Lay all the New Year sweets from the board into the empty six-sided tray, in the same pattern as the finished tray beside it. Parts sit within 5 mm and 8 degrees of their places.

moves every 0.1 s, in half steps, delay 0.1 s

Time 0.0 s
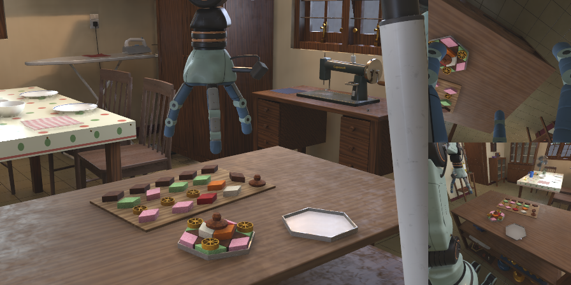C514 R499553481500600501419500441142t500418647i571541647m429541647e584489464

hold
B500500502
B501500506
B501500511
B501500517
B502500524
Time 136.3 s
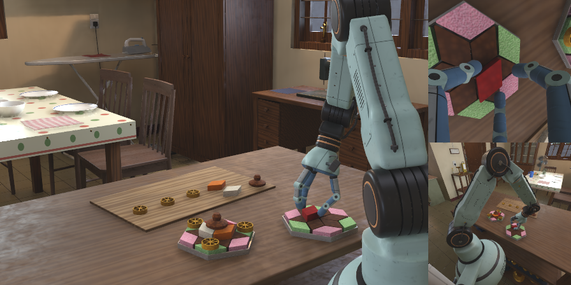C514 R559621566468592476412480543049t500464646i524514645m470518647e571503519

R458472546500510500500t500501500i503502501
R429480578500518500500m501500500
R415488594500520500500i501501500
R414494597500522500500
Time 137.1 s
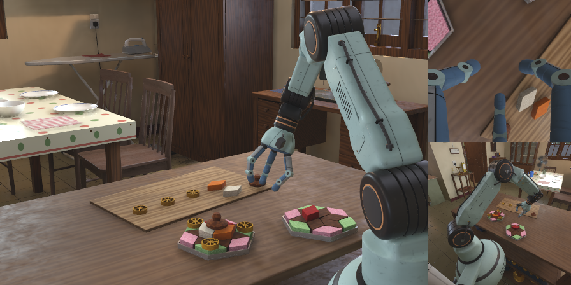C514 R534614594464592483423481561060t500462646i532519646m467519647e560515531

R420514589501520504500
R429518578501518504500
R451522556501514502500
R473520532502508501500
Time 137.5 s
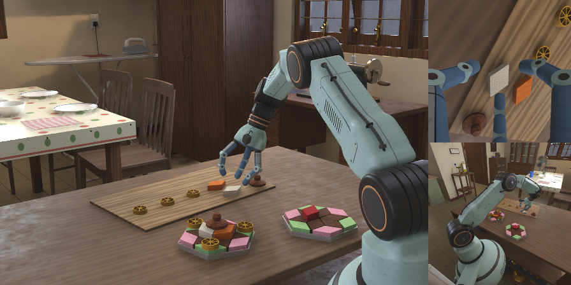C514 R516616613461592488433481572060t500462646i532519646m467519647e554532542

R489512513
hold
hold
hold
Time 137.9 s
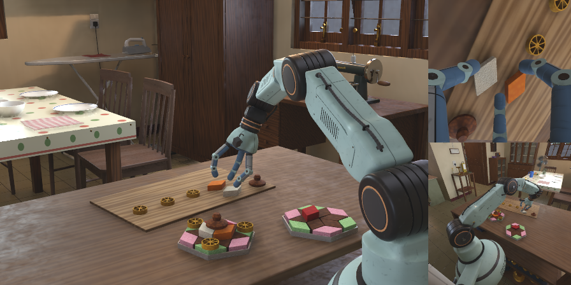C514 R510619620461591491437480575060t500462646i532519646m467519647e553537544

R502508501
R504514501
R502520499500502500500
R500522500
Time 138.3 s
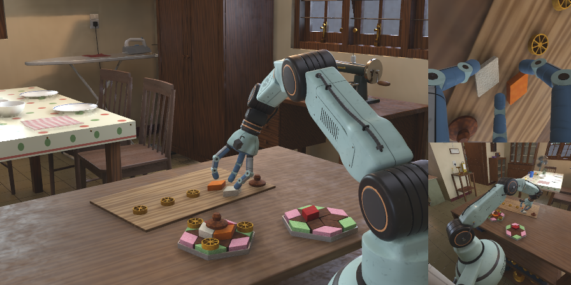C514 R511621620460591491437480575060t500462646i532519646m467519647e553537544

R500522500
R500518500
R500510500
hold
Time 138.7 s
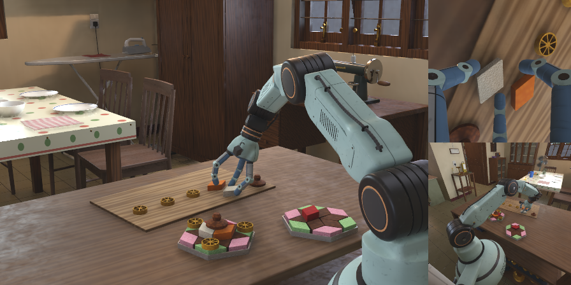C514 R511626620460591492437480575060t500462646i532519646m467519647e552539545

hold
Rt500506500i495497500m505496500
Rt500512500i490494500m511493500
Ri490494500
Rt500502500i497498500m504498499
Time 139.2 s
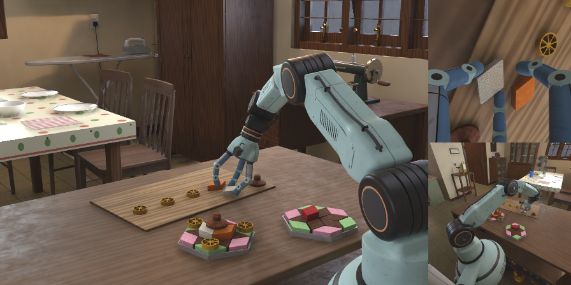C514 R511626620460591492437480575051t500467646i529517646m471517647e552539545

Rt500504498i495497498m507496497
Ri496498498m506495497
R500498500t500507498i494497498m507494498
R500488500m505494498
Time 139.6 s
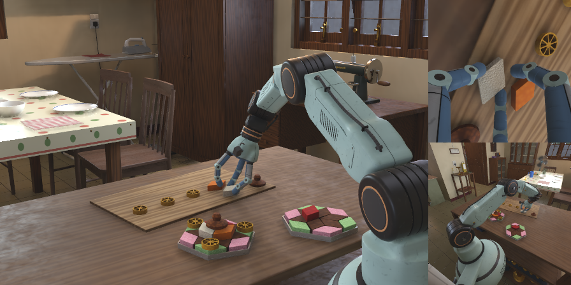C514 R511626620460591492437480575039t500471646i522513645m476515646e552539545

R505474495
R529456468500508500500m505493498
R556448438500518500500
R574454419500526500500
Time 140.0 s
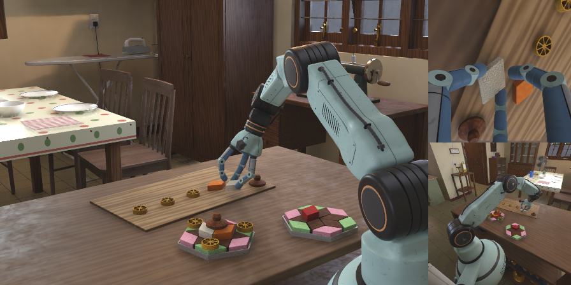C514 R515619615460591493441479578036t500472646i518511644m477516646e554532542

R582470409500528500500
R585482406498528499500
R587488405498528499500m504492498
R585494406498528499500
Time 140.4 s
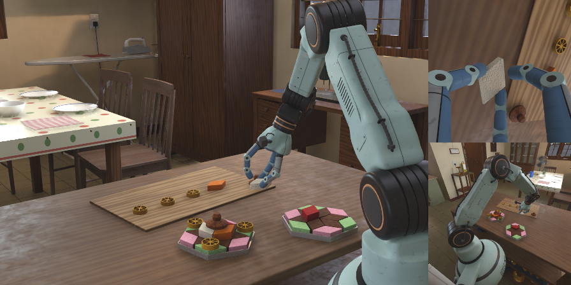C514 R530613598459591501456479587036t500472646i518511644m477516647e561510524

R586496403498528499500
R585500406498528499500
R585504406498528499500
R578510412498526499500
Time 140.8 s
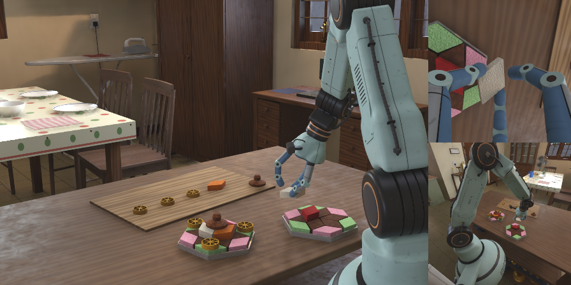C514 R551612575460591511478479595036t500471646i518511644m476515647e569497508

R569514422499522498500
R549516448499516498500
R527516470498508499500
R512510489
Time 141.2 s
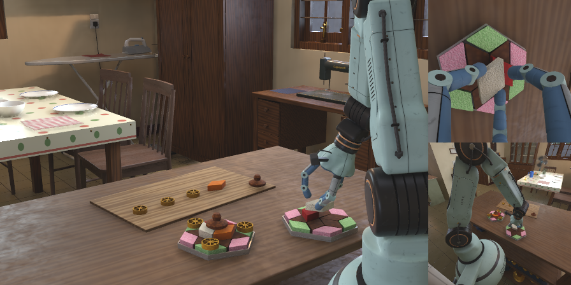C514 R564615561462591517492479597036t500471646i518511644m476515647e575492497

R503504497
hold
hold
R501504498500502500500
R503508497502504501500
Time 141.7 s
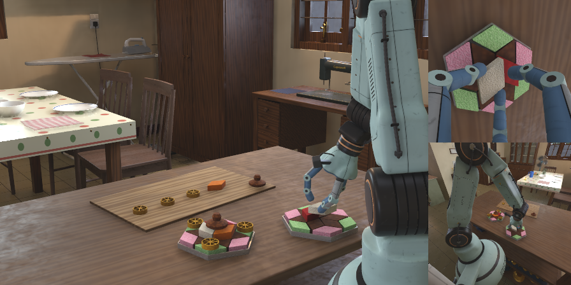C514 R564616560462591516492480598036t500471646i518511644m476515647e575492497

R503512497
R501514498
R500516500
R500516500
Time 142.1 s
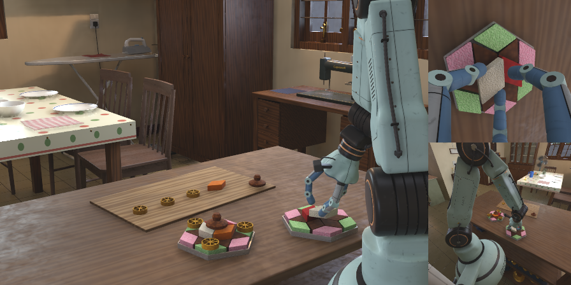C514 R565619560462591518494479598036t500471646i518511644m476515647e576492498

R499518502
R499518502
hold
hold
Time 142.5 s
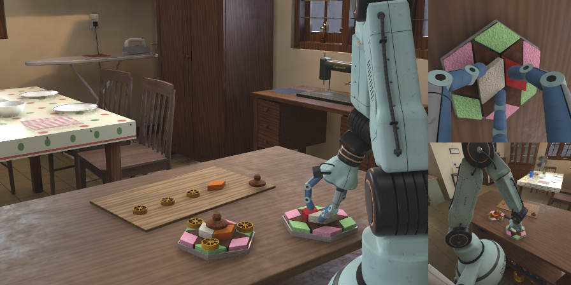C514 R565622560462591518494479598036t500471646i518511644m476515647e576494502

hold
R500502500
Rt500504499m504494498
R500500500t500501500m501498500
Rt500499500i501501500m499500500
R498498501t500497500i503502500m497501500
R498496501t500495500i505503501m495502500
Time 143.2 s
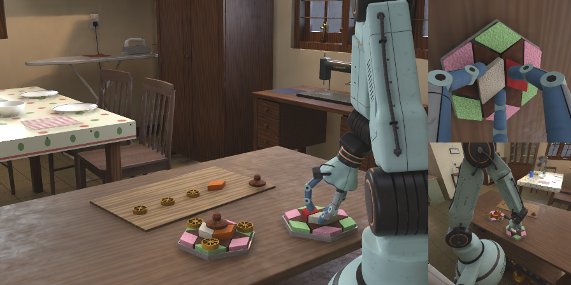C514 R565623560462591518494479598037t500471646i518511644m475515647e576494502

R498494501t500490500i511506501m491504499
R499488502t500493500i511506502m493503500
R495478505500498500500t500496500i509505501m496502499
R488470516500496500500i506503501m499500500
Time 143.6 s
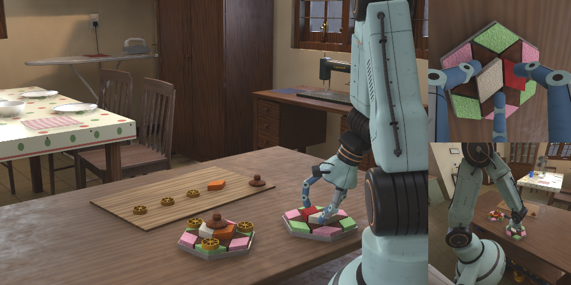C514 R564621560462591518494479598055t500462646i527516645m468519647e576493501

R463472547500484494500
R434480581501472487500
R420488597500468485500
R420492597502470483500
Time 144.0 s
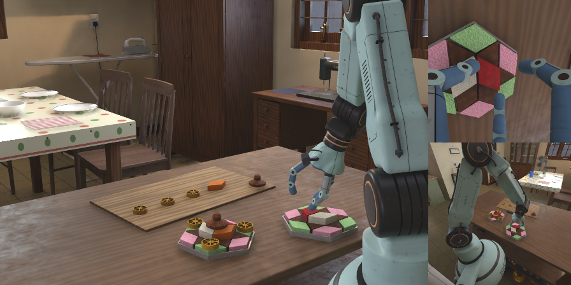C514 R556615570465593513482479596060t500462646i532519646m467519647e571494503

R419496595505472480500
R417498596507472478500
R418500598508474475500
R418502598512478474500
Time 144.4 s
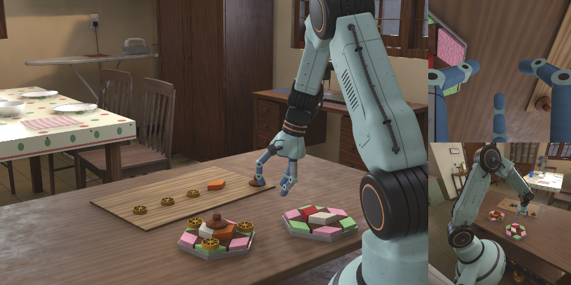C514 R539614591477597509458482589060t500462646i532519646m467519647e560503515

R419502595516482475500
R419504595518482475500
R419508595522484474500
R419510593525488475500
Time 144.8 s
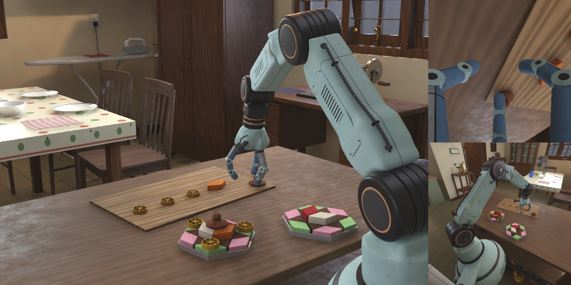C514 R522615612495599516442485580060t500462646i532519646m467519647e547517526

R426512587526490479500
R435516577527492483500
R456518555522494488500
R473516532514498492500
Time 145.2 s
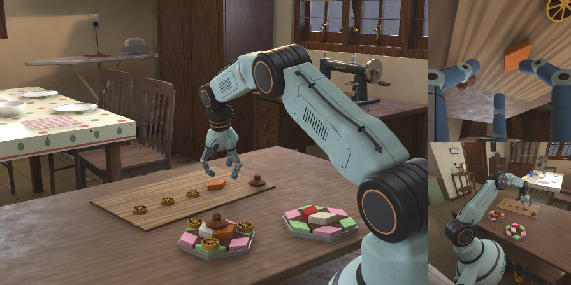C514 R507617631510594533433482572060t500462646i532519646m467519647e535535535

R489510515
hold
hold
hold
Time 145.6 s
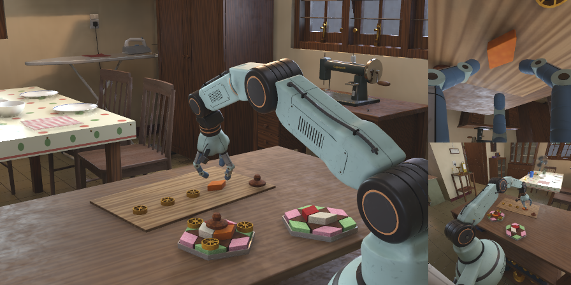C514 R503619636513591538432480571060t500462646i532519646m467519647e533541536

R498508499501498502500
R498514499
R498520499
R499522498
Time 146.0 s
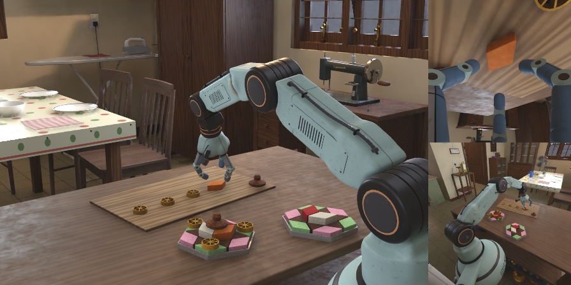C514 R503620636512591539432479570060t500462646i532519646m467519647e533541536

R500520500
R500516500
R498510501
hold
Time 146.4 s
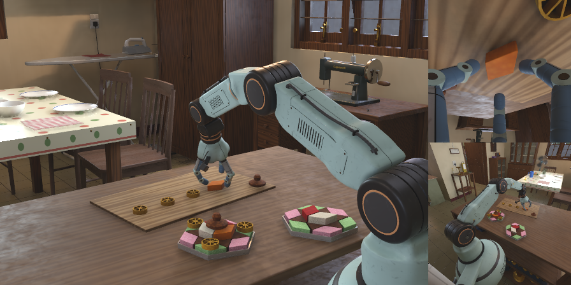C514 R503625636512591539431479570060t500462646i532519646m467519647e532543537

hold
hold
Rt500512500i490494500m511494500
hold
Rt500511500i490494500
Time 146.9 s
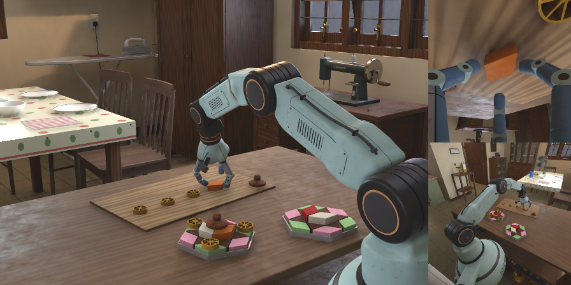C514 R503625636512591539431479570060t500462647i532519646m467519647e532543537

Rt500503499i496498499m504498499
Rt500504498i494495497m505497497
hold
R500492500t500507498i493493497m506497498
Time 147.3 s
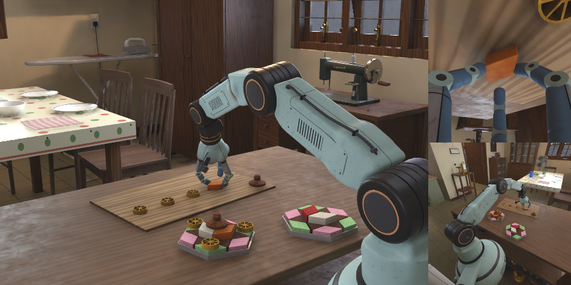C514 R503625636512591539431479570039t500471647i524515647m478512646e532543537

R502480499i494494498
R520466482500512500500
R550454452500536500500i494493498
R574454425499552498500
